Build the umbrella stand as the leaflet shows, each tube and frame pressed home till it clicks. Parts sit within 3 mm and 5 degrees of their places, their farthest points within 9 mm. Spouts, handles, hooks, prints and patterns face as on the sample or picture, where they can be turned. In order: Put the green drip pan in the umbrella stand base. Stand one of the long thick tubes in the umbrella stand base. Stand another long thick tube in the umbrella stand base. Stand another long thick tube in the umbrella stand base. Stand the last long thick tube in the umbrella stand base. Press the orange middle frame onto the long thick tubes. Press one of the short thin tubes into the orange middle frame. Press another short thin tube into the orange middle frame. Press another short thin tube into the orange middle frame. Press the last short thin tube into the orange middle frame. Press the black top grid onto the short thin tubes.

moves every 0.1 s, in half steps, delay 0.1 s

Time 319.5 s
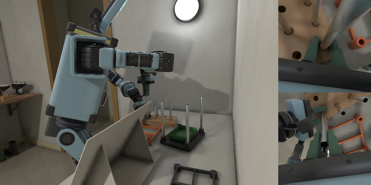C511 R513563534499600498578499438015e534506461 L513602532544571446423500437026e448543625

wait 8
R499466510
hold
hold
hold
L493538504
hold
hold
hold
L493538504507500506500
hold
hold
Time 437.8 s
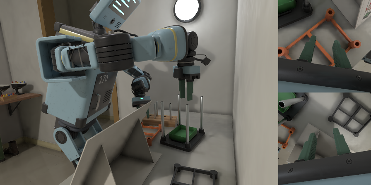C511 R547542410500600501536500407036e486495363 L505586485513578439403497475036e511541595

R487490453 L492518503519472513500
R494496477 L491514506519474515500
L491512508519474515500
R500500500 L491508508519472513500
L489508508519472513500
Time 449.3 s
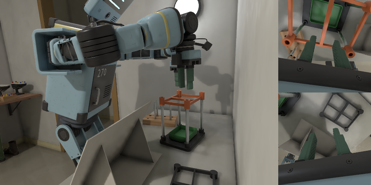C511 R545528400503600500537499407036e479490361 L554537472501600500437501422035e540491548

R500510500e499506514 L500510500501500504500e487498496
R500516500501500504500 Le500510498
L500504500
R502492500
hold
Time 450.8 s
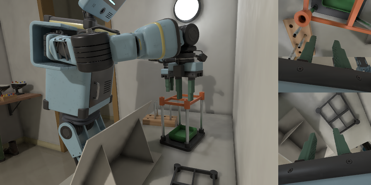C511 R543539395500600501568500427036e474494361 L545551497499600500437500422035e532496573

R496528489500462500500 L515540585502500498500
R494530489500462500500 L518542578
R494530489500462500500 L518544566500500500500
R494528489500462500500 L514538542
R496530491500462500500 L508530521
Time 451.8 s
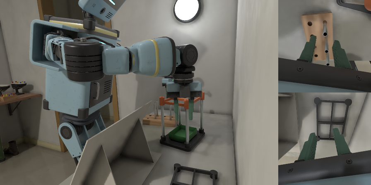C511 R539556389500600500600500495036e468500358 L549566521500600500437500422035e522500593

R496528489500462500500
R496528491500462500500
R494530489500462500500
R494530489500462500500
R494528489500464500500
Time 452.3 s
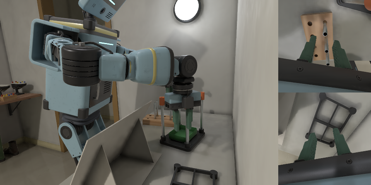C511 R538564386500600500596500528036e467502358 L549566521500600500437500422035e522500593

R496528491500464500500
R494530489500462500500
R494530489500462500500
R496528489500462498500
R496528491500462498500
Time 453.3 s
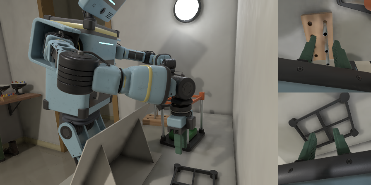C511 R535580380500600500553500585036e464507357 L549566521500600500437500422035e522500593

R494530489500480500500
R496528489500490500500
R497518494
hold
hold
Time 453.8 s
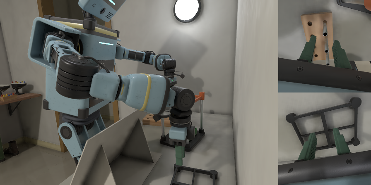C511 R534587378500600500538500592036e463509358 L549566521500600500437500422035e522500593

hold
L500522500
L500544500
L500558498
L502562500
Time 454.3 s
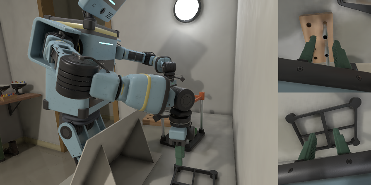C511 R534587378500600500538500592036e463509358 L549573521500600500437500422035e521502592

L500554500
L500540500
L500522500
hold
hold
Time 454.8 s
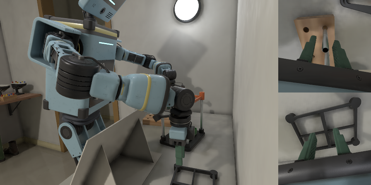C511 R534587378500600500538500592036e463509358 L549584521500600500437500422035e521508590

L500498500500500500464
hold
hold
hold
hold
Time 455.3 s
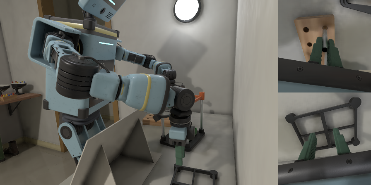C511 R534587378500600500538500592036e463509358 L549583521500600500437500422011e521507590

hold
L500476500
L500448500e503470508
L500420498
L497404494
L493398485
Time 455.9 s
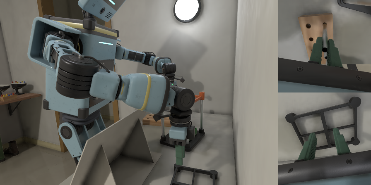C511 R534587378500600500538500592036e463509358 L549570521500600500437500422011e522502592

L489398475
L482404459
L477412443
L473424430
L471432420
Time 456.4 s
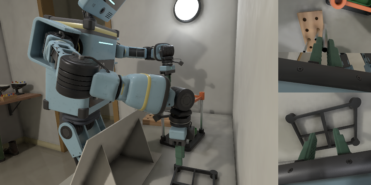C511 R534587378500600500538500592036e463509358 L545544510500600500437501422011e526493587

L475436417e533468425
L481434416498500502500e530464421
L489432417e526464418
L497432417e519462415
L507434413
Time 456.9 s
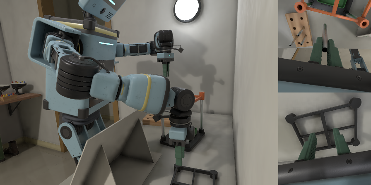C511 R534587378500600500538500592036e463509358 L539526488499600501437500422011e535484567

L514440410
L524456406e499450407
L533468404e493452404
L539480403e486472399
L543494403
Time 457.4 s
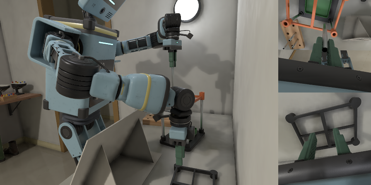C511 R534587378500600500538500592036e463509358 L545513462499600501437500422011e536472541

L546502406
L543512415
L533518437
L521522462
L511518484
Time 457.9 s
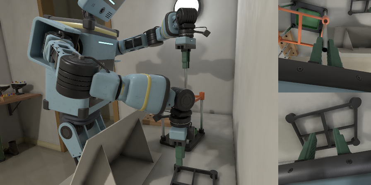C511 R534587378500600500538500592036e463509358 L555515440499600501437500422011e528471513

L506506497500500500500
hold
L500500500
L498504500
L496518503
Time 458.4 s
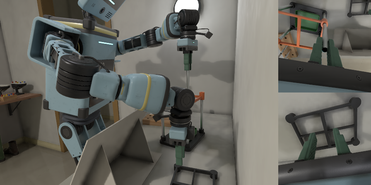C511 R534587378500600500538500592036e463509358 L556516439500600501437500422011e527472510

L495530507
L497530507
L498524502
L500520500
R500500498 L500520500
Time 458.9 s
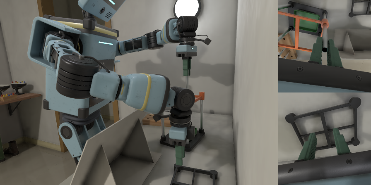C511 R534587378500600500538500592036e463509358 L555523440500600501437500422011e528476512

L500522500
L500526500
L502518500
hold
hold
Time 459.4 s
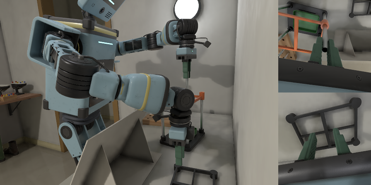C511 R534587378500600500538500592036e463509358 L555525440500600500437500422011e528477512

hold
L500522500
L500528500
L502532500
L502536500
L502536500
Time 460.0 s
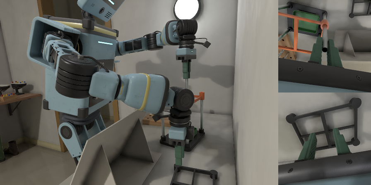C511 R534587378500600500538500592036e463509358 L555526440500600500437500422011e528477512

hold
L502520502
L502514502
L502512502
hold
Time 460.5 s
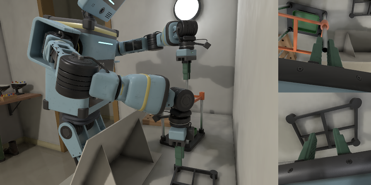C511 R534588378500600500538500592036e463509358 L555526440500600500437500422011e529478512

hold
hold
L500518502
L500524502
L502532500
L502536500
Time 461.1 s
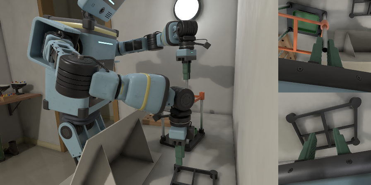C511 R534587378500600500538500592036e463509358 L555526440500600500437500422011e529478513

L502538502
L502536502
L502528502
L500520502
L500518502
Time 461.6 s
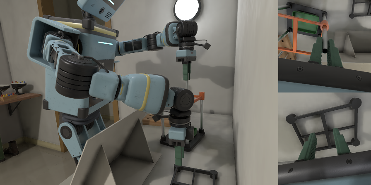C511 R533587378500600500538500592036e463509358 L555527440500600500437500422011e529478513

hold
hold
hold
L500508502
L500500502
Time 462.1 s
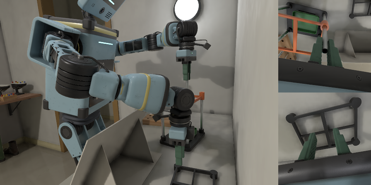C511 R534587378500600500538500592036e463509358 L555527440500600500437500422011e529478513

L500498502
hold
hold
hold
L500498502500500500522
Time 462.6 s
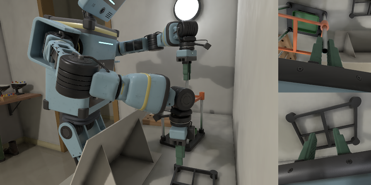C511 R534587378500600500538500592036e463509358 L555527440500600500437500422011e529478513

hold
L498502500502500502500
hold
L500500498
L500480500
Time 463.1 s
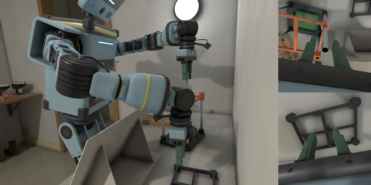C511 R534587378500600500538500592036e463509358 L555527440499600501437500422033e529478512

L498460500
L497452505498500498500
L494458511
L486480533
L475506553
